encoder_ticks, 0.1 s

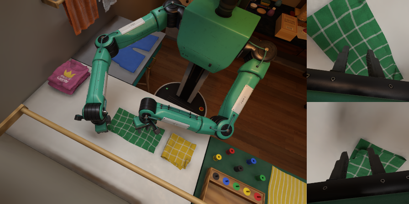R joints 76 28 -80 65 -100 91 80, 721 -217 845, -8 0 -100, -69 -72 6, 39. L joints 61 6 -64 83 49 -104 120, 620 -41 852, 14 3 -99, 83 -56 10, 35. Torso joints 598. Base. Camera 866 102 1664, -45 -21 -87, -56 83 9
2916,2364,1135,2786,913,3089,2963,39,2740,2117,1316,2995,2603,869,3413,35,598,0,0,2048

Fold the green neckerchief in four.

2918,2363,1129,2791,916,3093,2878,39,2754,2097,1286,2991,2609,885,3366,35,598,0,0,2048
